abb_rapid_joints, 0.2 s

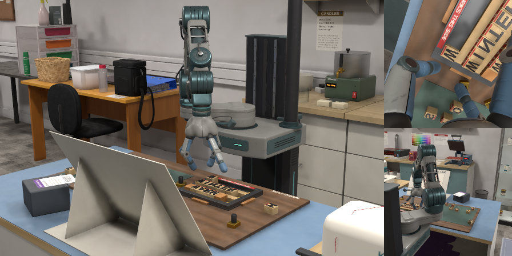R joints 42 -88 19 117 0 44 62, 421 139 79, 1 1 -100, 96 -27 0, 41, tips 0 -30 157, 124 0 139, 0 30 157, -123 0 139. Torso joints 572. Base. Camera 1594 1189 585, -71 -66 -24, -68 73 -1
MoveAbsJ [42.2,-88.5,18.6,117.2,-0.2,43.6,62.1], vmax, fine, tool0;
g_MoveTo 41.1;
Set_thumb [0.0,-30.0,157.5];
Set_index [123.6,0.0,138.6];
Set_middle [0.0,30.1,157.5];
Set_ring [-123.0,0.0,139.1];
Set_torso [571.8];
Set_base [0.0,0.0,0.0];

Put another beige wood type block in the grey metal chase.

MoveAbsJ [46.3,-83.1,17.6,118.0,-0.7,44.3,77.9], vmax, fine, tool0;
g_MoveTo 41.6;
Set_index [124.0,0.0,137.9];
Set_middle [0.0,30.3,157.5];
Set_ring [-124.1,0.0,138.9];
